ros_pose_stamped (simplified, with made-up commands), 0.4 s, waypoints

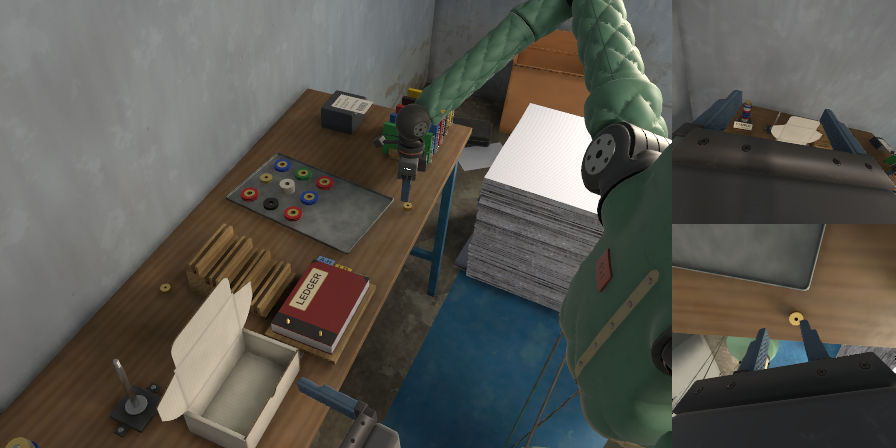R 439 -597 74, 2 11 -99, -13 -99 -11, 44. L 629 321 507, 88 -48 -7, -47 -88 12, 110. Base. Camera 543 626 1116, 5 -72 -69, -100 -6 -1
right_pose: {position: {x: 0.4387, y: -0.5970, z: 0.0738}, orientation: {x: -0.996, y: 0.066, z: -0.004, w: 0.053}}
right_gripper: {position: 0.0435}
left_pose: {position: {x: 0.6295, y: 0.3214, z: 0.5070}, orientation: {x: 0.720, y: -0.137, z: 0.648, w: 0.207}}
left_gripper: {position: 0.1100}
base: {forward: 0.0000, left: 0.0000, turn_left: 0.000}

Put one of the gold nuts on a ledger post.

right_pose: {position: {x: 0.4295, y: -0.6093, z: 0.0623}, orientation: {x: -0.998, y: 0.058, z: 0.004, w: -0.002}}
left_pose: {position: {x: 0.6295, y: 0.3213, z: 0.5070}, orientation: {x: 0.720, y: -0.137, z: 0.648, w: 0.208}}
